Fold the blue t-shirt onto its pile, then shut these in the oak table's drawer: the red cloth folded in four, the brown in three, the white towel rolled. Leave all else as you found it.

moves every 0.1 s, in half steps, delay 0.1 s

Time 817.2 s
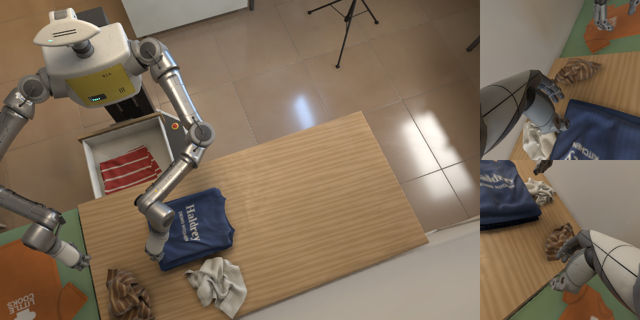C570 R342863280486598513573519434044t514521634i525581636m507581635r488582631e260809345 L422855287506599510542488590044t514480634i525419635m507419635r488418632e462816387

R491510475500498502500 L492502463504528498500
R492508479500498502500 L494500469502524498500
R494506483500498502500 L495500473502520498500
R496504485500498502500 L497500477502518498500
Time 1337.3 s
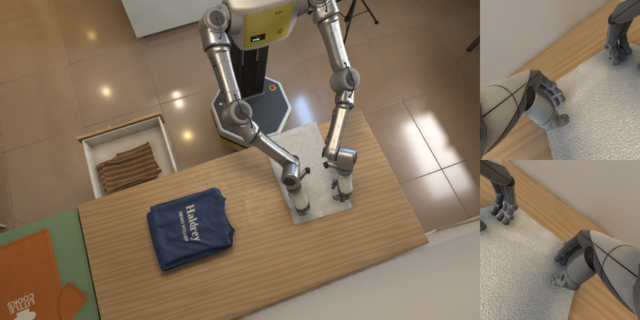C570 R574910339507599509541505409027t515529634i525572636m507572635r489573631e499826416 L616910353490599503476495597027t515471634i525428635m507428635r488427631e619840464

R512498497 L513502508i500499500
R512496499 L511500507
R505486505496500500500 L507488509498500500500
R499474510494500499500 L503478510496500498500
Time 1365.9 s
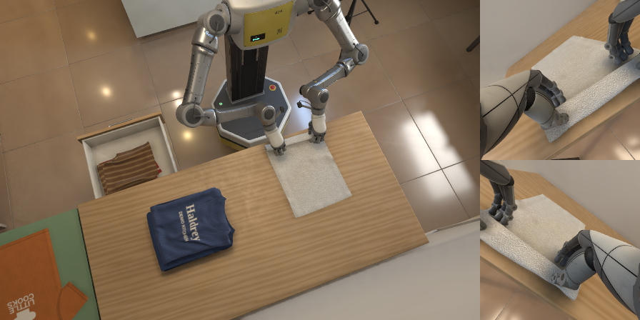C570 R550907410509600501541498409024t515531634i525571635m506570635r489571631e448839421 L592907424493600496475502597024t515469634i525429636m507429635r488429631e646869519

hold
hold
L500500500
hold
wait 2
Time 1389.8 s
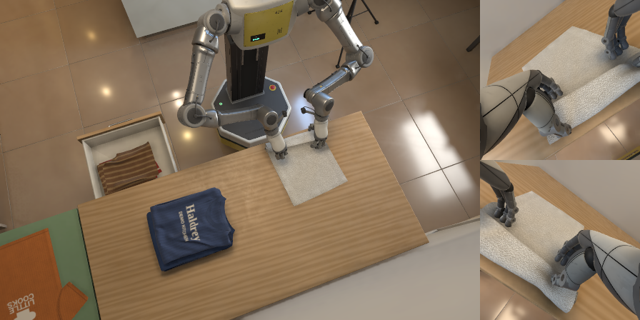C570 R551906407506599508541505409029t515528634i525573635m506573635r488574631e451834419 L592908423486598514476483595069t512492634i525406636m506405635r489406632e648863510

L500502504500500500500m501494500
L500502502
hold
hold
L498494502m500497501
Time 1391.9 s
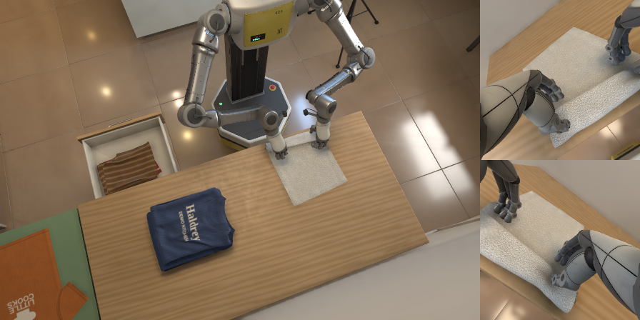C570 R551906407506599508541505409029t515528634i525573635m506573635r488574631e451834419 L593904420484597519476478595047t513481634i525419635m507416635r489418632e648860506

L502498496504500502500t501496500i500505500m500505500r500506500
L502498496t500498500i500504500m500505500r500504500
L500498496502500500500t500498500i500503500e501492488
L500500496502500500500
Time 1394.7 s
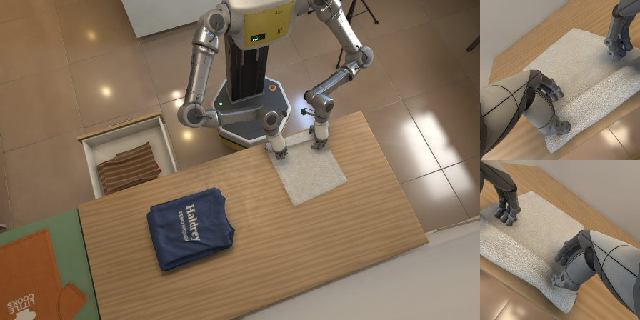C570 R551906407506599508541505409029t515528634i525573635m506573635r488574631e451834419 L593909421487598512476485596058t513487633i525413635m506413635r489415632e648863510

Lt500494501i500502501m500499501r500502500
Lt501489499i500507500m500503500r500504500
Lt501485498i500510500m500505500
Lt501486498i500510499m500505500r500504500
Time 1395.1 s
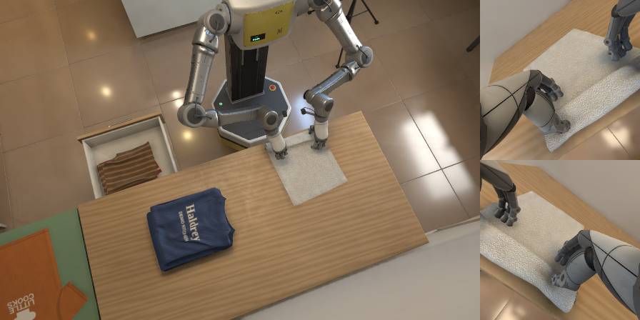C570 R551906407506599508541505409029t515528634i525573635m506573635r488574631e451834419 L593909421487599511476486596052t513482634i525413635m506413635r489416632e648863510

Lt500494499m500504500r500504500
L500500504500500500500t499500501i500503500m500504501r500505500
Lt499503501r500505500
Lt499503501r500504500
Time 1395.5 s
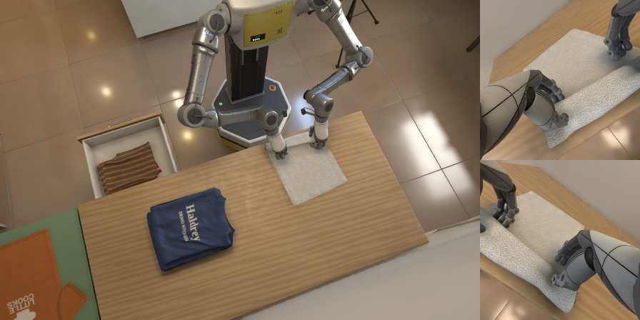C570 R551906407506599508541505409029t515528634i525573635m506573635r488574631e451834419 L593909421487599511476486596033t515471633i525423634m506419634r489421632e648863511

Lm500502500r500504500
Rt500499500
hold
Lt500501500r500501500
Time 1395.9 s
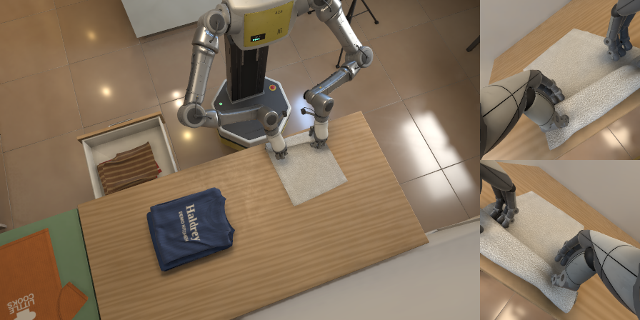C570 R551906406506599508541505409029t515528634i525573635m506573635r488574631e451834419 L593909421487599511476486596035t515473634i525423635m506421635r489426632e648863511

Lt500502500
Ri500501500m500501500r500501500
R500502500506500501500t500498500i500502500m500502500r500502500 L500500500502500500500
R502504498516500504500 L500500500504500500500r500497500
R500504496521500509500 L500500500504500500500t500501501r500495500
R502504496523500509500e522470483 L502500498504500502500i500499501
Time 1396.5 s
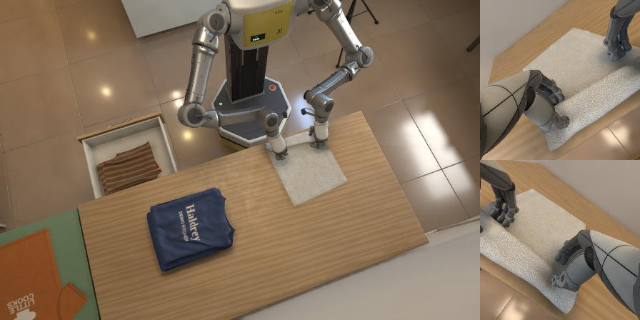C570 R551907406505599514541510409032t515526634i525575635m506575635r488575631e451833418 L593909421487598512476485596036t514475634i525423635m506422635r489426632e648863510

R502502496523500509500 L502500500504500502500
R502502496521500509500 L502500500504500502500t500501500m501500501
R500500502513500506500 L500500504
R497500510506500501500 L497500510502500500500m501499502r500499500
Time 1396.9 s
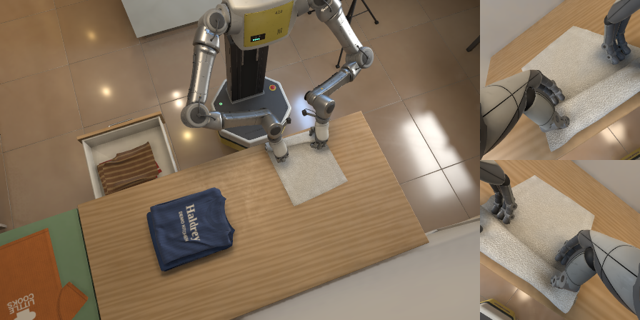C570 R551908406498595531540529413033t514526634i525575635m506575635r488576631e456827415 L593909420485598515476482595037t514476634i525423636m506423634r489422631e648862509

R494500513 L494500513r500499500
R494500515t500501500 L494502515m500499501
R496500516 L494502517
R496500514 L494502517m499499500
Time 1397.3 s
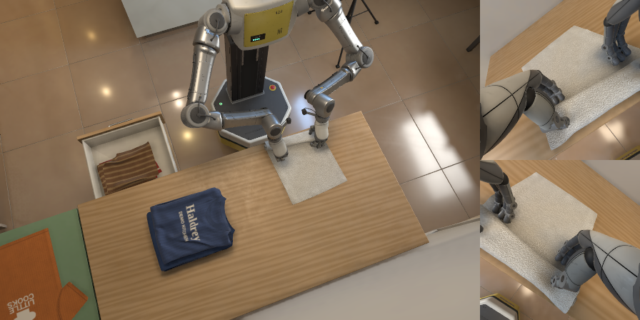C570 R551908409498594533540531414033t515526634i525575635m506575635r488576631e455827415 L592909422485598515476481595038t514477634i525422636m507422636r489421632e648863510

R494500513 L494502515
R494500513 L494502515i500500499
R497500510 L495496511498500500500t500502500i500498499m500498500r500498500
L497486508494500497500m500497500
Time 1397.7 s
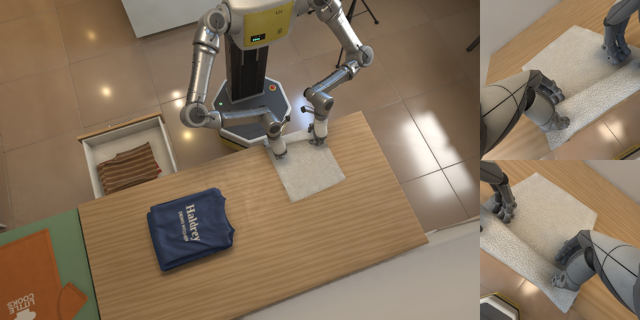C570 R550908411498594533540531414032t515527634i525575635m506575635r488576631e454828415 L592909425485598516476481595038t514477634i525422636m506422635r489421632e648864512

L498480504490500497500i500498500e506494503
L498476502490500497500m500499500
L498476502490500497500m500501500
L500478502488500497500t500501500m500501500r500499500
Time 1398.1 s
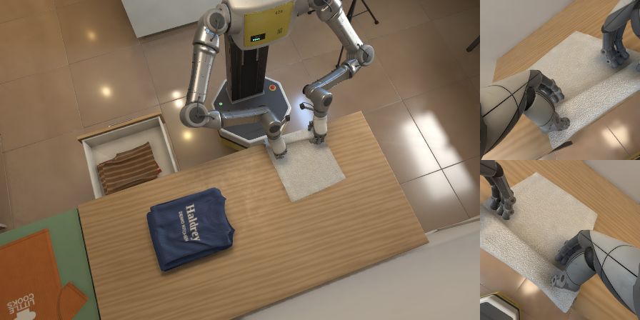C570 R550908411498594533540531414032t515527634i525575635m506575635r488576631e454828415 L591905425487599510476488596042t514478634i525420635m506419635r489419632e649863513

L496482514487500494500t499504500i500496501m500497500r500496500
L490488529483500494500t499507500i500493501m500493500r500493500
Rm501501501 L488490537479500493500i500494500m500494500
L485492541479500491500
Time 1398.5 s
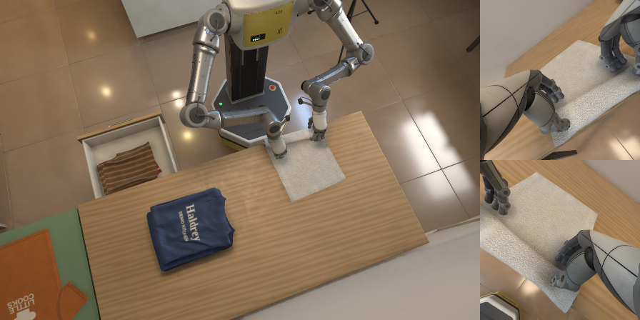C570 R550908411498594533540531414032t515527634i525575635m506575635r488575631e454828415 L591901428491600499475499597049t513482634i525416636m506416635r489416632e649865517

L485492541479500491500
Rm500501501 L485494539479500493500t500499500i500501500m500501500r500501500
L488502531477500493500t500501500i500499500m500499500r500499500e495516544
L491510521475500491500
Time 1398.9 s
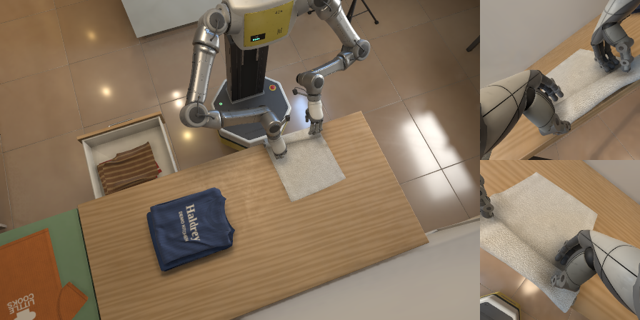C570 R550908411498594533539531414032t515527634i525575635m507575636r488575631e454828415 L588899436498598480476519595055t513485634i525414635m506414635r489413632e648870530

L494516515473500491500i500499500r500499500
L494518513473500491500
Rm499502500 L494518513473500491500
L495518511473502491500
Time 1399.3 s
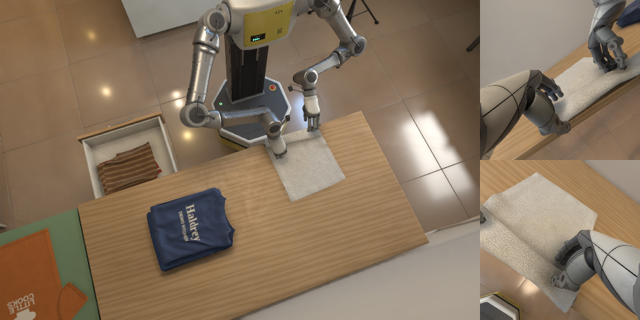C570 R550908411498594533540531414032t515527634i525575635m507574636r488575631e454828415 L587902438504593464477536590057t513486634i525413635m506412635r489412632e645874538

L494520513473502491500e488510537
L494520513471500490500m500501500e488510533
L495522509473500491500
Rm500502501 L498524504475500491500
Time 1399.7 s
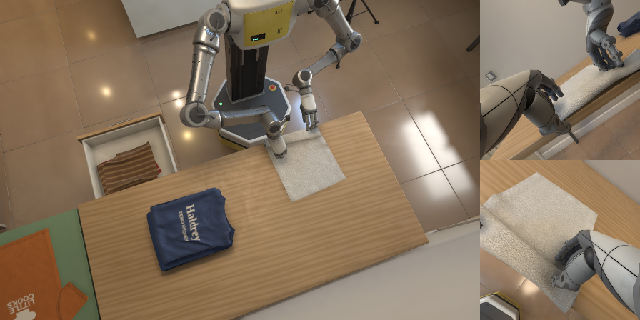C570 R550908411498594533540531414032t515527634i525575635m506575635r488575631e454828415 L586906440511581443481558579057t513486634i525413635m506413635r489412632e641877548

L500526502477500493500
L500526500477502493500t500499500i500501500m500501500r500501500
L500520500481502494500t501496500i500504500m500504500r500504500
Rm501502501 L500514500488500497500t501495500i500505500m500505500r500505500
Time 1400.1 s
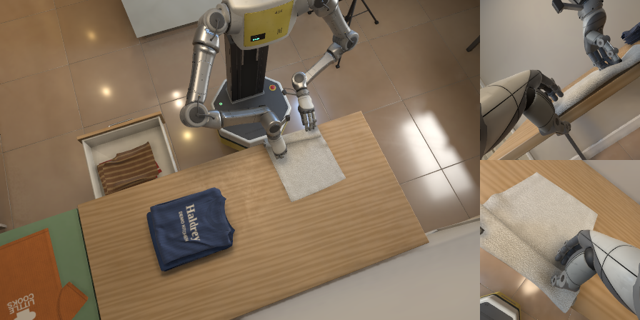C570 R550908411498594533540531414032t515527634i525575635m506575635r488575631e454828415 L586910440515570431485571569056t513486634i525413635m506413635r489412632e639878550

L500512498494500497500i500505500m500505500r500505500
L500510496494500497500t501496500i500505500m500504500r500505500
L500506498t500498500i500501500m500501500r500505500
L500502500498500500500t500492499i500504499m500502499r500506500
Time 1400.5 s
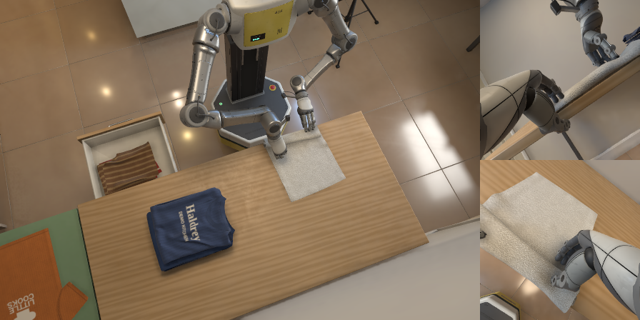C570 R550908411498594533539531414032t515527634i525575635m507575635r488575631e454828415 L587913439517565426487576564046t513481634i525419635m506419635r489418632e638879549

Lt500499500i500501500m500501500r500501500
Lt500497500i500502500m500502500r500501500
Lt500502500i500500501m500500501r500497500
Rm500503501 Lt500501500r500498500
L500502500498500500500m500499500
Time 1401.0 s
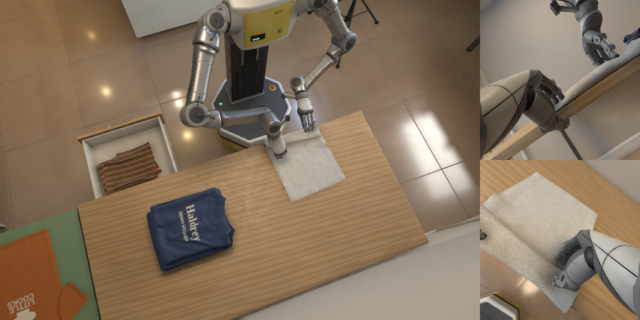C570 R550908411498594533539531414032t515527634i525575635m507575635r488575631e454828415 L587914439517564425487577563039t514477634i525421635m506421635r489422632e638879549

Rt500499500r500501500 L500506500494500497500
R500492502496500500500t500498500i500501500m499505500r500502500 L500504500
R498482504490500497500
R498474504487500494500i500501500
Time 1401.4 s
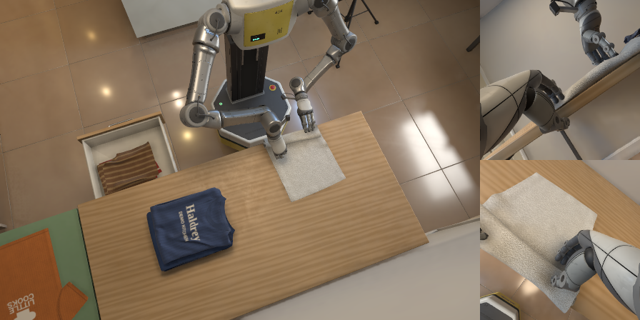C570 R550908411498595532539530413034t514526634i525575635m507576636r488576631e454828415 L587914438518562424488578561041t514478634i525421636m506420635r489420632e638880548

R500474504487500494500m500499500 Li500500499
R500474504486500496500m501497500e496494500
R500476502486500496500t500499500i500502500m501498500r500501500e496490498 L500500500
R496480514483500494500t499495500i500505500m500503500r500505500e489506505
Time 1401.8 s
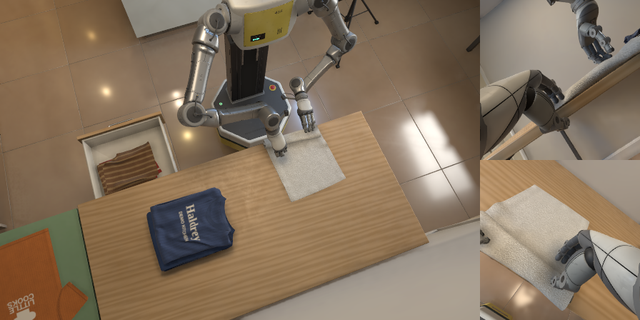C570 R550902411502598521540518410036t514525634i525576635m506578635r488577631e451827416 L587914438518562424488578561041t514478634i525420635m506420635r489420632e638879548

R489486529479500491500t499492500i500508500m500508500r500508500
R485490541475500491500t499491500i500508500m500509500r500508500 L498498502i500500501
R485492543473500491500i500506500
R487492541475500491500
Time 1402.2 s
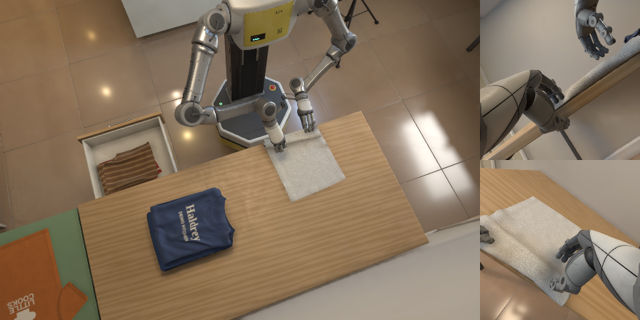C570 R548899416508600503541500409052t513517634i525585635m507586635r488586631e447834419 L587914438518562424488578561041t514478634i525420635m506420635r489420632e638880548

R487492539475500491500t500501500i500499500m500499500r500499500
R490500533473500491500t500498500i500502500m500502500r500503500e496536520
R493512523471500490500e500538520 Li500501499
R496518518471498490500i500503500
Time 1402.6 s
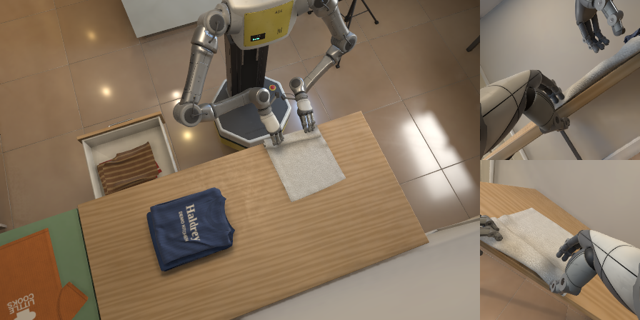C570 R546898423516597483540478411056t513515634i525587635m507587635r488587631e446842424 L587914438518562424488578561041t514478634i525420636m506420635r489420632e638879548

R494520513471498490500
R494522513471500490500t500499500
R496522516471500490500e505538523
R496520516471500490500e508534521
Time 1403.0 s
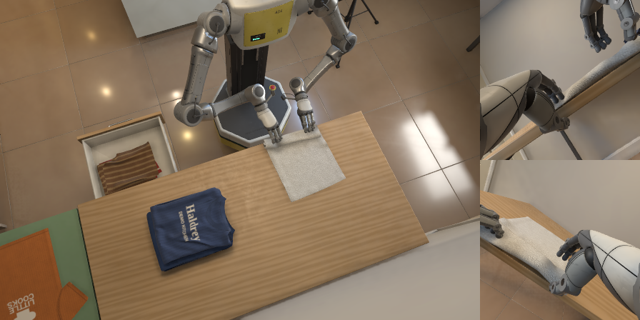C570 R545901424522591465538459417059t512513634i525589635m507589635r488589631e445849429 L587915438518562424488578561041t514478634i525421635m506420635r489420632e638879548

R494520513471500490500e508534521
R497524512473500491500e510532521
R499526506475500491500e512528520
R500526502477500491500e512524518 Li500500501
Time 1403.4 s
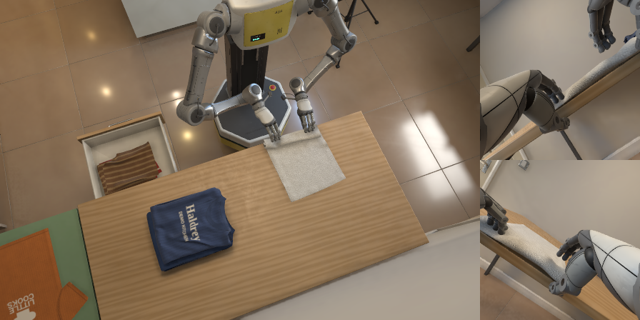C570 R545905426528580446534439428060t512513634i525589635m507589635r488589631e447857433 L587915438518562424488578561041t514478634i525421635m506420635r489420632e638880548

R500526500479500491500t500501500i500499500m500499500r500499500e512524516
R500522500483500494500t501504500i500496500m500496500r500496500e511520511
R498516500488500497500t501505500i500495500m500495500r500495500e509512507
R500512498492500497500t501505500i500495500m500495500r500495500
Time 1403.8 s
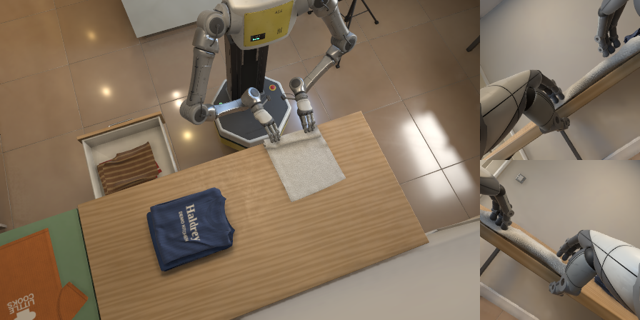C570 R545911425532568434530427439058t513514634i525588635m507588635r488588631e450862437 L587915438518562424488578561041t514478634i525420636m506420635r489420632e638880548

R502512496492500497500t501504500i500495500m500495500r500495500 Li500501499
R500512496494500497500t501504500i500495500m500496500r500495500
R500512496494500497500t500501500i500499500m500499500r500496500 Li500503499m500501500r500501500
R500508500490500497500t500507499i500496499m500498499r500494500 L500498504496500500500t501496500i500505500m500504500r500505500
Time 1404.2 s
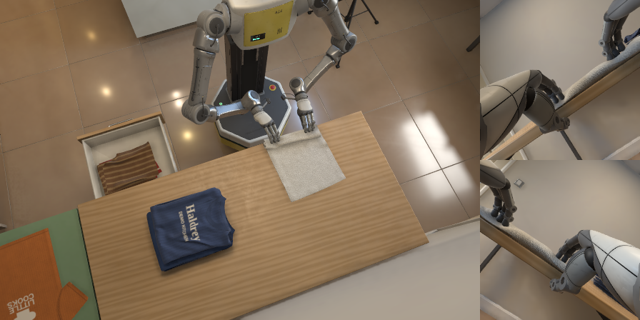C570 R545913424534563430529423444046t513519634i525582635m507581635r488582631e451864438 L587915438518562424488578561041t514478634i525421635m506420635r489420632e638880548

R500504504488500497500t500501500i500498500m500498500r500499500 L497500506490500497500i500504500m500505500r500506500
R497502506488500497500t501504500i500494500m500495500r500496500 L497500508486500496500t501496500i500504500m500505500r500506500
R495500507488500497500t500503500i500496500r500495500 L497500508486500496500t501496500i500504500m500505500
R497500508488500497500i500495500m500495500 L497500506489500495500
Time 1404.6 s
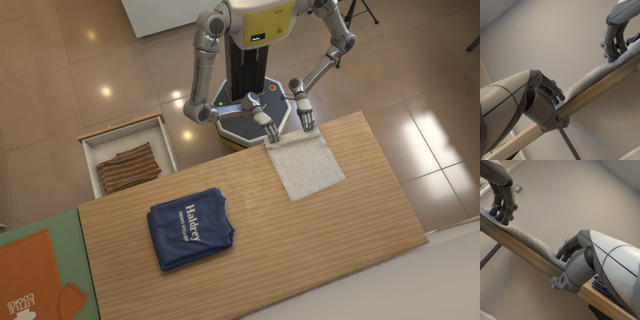C570 R545914424536556425526417450041t514523634i525580635m507580635r488578631e453866440 L587914439519557420489582556034t514474634i525424635m506424636r489425632e637880548

R497500508488500497500t501503500i500495500m500495500r500496500 L497500506489500495500i500502500m500501500r500504500
R497500508489500495500t500503500i500495500m500495500 L497498508486500496500t500501500m500501500r500502500
R497500508487500494500i500495500 L497500508486500496500t500501500r500500499
Rt500503499i499496499m500497499r500497500 L500498504490500497500t500494499i500504499m500503499r500502500
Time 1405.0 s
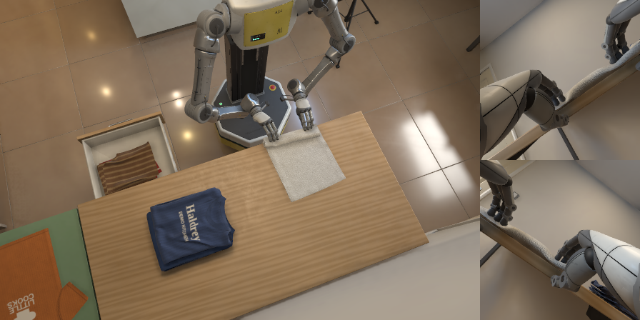C570 R545914425537548421524412458032t515527634i525576636m507575636r488574632e454868442 L586914440521548415492588548028t515472634i525427635m506427636r489429632e636881547

R498500504496500500500t500499500i500498499 L500498502t500499500i500501500m500501500r500498500
Rt500501501i500498500r501500500 Lt500497500i500502500m500502500r500502500
Rt500505499i500495499m500497499r500497500 Lt500502500i500499500m500499500r500498500
Rt501514497i499490498m500495499r500495500 Lt500501500i500499500
